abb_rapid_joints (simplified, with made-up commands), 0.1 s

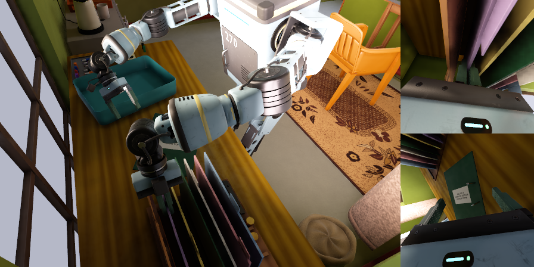R joints 91 7 -89 36 -54 75 -27, 586 -9 153, -21 64 -74, 65 -48 -59, 110. L joints 112 37 -118 54 84 -85 -77, 599 485 221, -3 45 -89, -100 6 6, 5. Torso joints 494. Base. Camera 664 774 813, -32 -61 -73, -90 44 2
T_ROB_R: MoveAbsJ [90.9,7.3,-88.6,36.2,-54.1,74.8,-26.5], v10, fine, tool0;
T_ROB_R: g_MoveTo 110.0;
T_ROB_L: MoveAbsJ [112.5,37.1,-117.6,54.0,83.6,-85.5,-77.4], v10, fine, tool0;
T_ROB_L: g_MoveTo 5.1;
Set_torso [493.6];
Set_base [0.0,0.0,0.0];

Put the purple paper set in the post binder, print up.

T_ROB_R: MoveAbsJ [90.9,7.4,-88.6,36.3,-54.1,74.7,-26.5], v10, fine, tool0;
T_ROB_L: MoveAbsJ [112.9,37.2,-117.5,54.2,83.6,-85.9,-77.5], v20, fine, tool0;
T_ROB_L: g_MoveTo 0.0;
